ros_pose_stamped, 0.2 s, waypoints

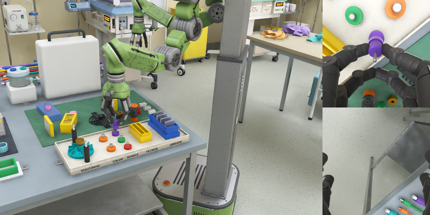R 443 -194 117, 0 0 -100, 1 100 0, 126, tips 18 -74 147, 18 74 147, -18 74 147, -18 -74 147. L 212 581 75, 0 0 -100, 100 8 0, 11, tips 19 12 146, 18 -15 146, -18 -5 143, -18 4 143. Base. Camera -283 1585 650, 28 -86 -43, -95 -32 3
right_pose: {position: {x: 0.4426, y: -0.1935, z: 0.1174}, orientation: {x: -0.004, y: -1.000, z: 0.000, w: 0.002}}
right_gripper: {position: 0.1261}
right_thumb: {thumb_x: 0.0184, thumb_y: -0.0738, thumb_z: 0.1467}
right_index: {index_x: 0.0184, index_y: 0.0736, index_z: 0.1467}
right_middle: {middle_x: -0.0184, middle_y: 0.0736, middle_z: 0.1467}
right_ring: {ring_x: -0.0184, ring_y: -0.0736, ring_z: 0.1467}
left_pose: {position: {x: 0.2123, y: 0.5812, z: 0.0748}, orientation: {x: -0.677, y: -0.736, z: -0.002, w: 0.001}}
left_gripper: {position: 0.0107}
left_thumb: {thumb_x: 0.0187, thumb_y: 0.0120, thumb_z: 0.1459}
left_index: {index_x: 0.0184, index_y: -0.0148, index_z: 0.1464}
left_middle: {middle_x: -0.0184, middle_y: -0.0054, middle_z: 0.1427}
left_ring: {ring_x: -0.0184, ring_y: 0.0040, ring_z: 0.1429}
base: {forward: 0.0000, left: 0.0000, turn_left: 0.000}

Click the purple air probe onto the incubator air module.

right_pose: {position: {x: 0.4428, y: -0.1938, z: 0.1173}, orientation: {x: 0.000, y: -1.000, z: 0.000, w: 0.000}}
left_pose: {position: {x: 0.2142, y: 0.5818, z: 0.0728}, orientation: {x: -0.677, y: -0.736, z: 0.008, w: 0.005}}
left_gripper: {position: 0.0000}
left_thumb: {thumb_x: 0.0186, thumb_y: -0.0180, thumb_z: 0.1276}
left_index: {index_x: 0.0184, index_y: 0.0276, index_z: 0.1178}
left_middle: {middle_x: -0.0184, middle_y: 0.0258, middle_z: 0.1205}
left_ring: {ring_x: -0.0184, ring_y: -0.0273, ring_z: 0.1197}
base: {forward: -0.0001, left: -0.0005, turn_left: 0.000}
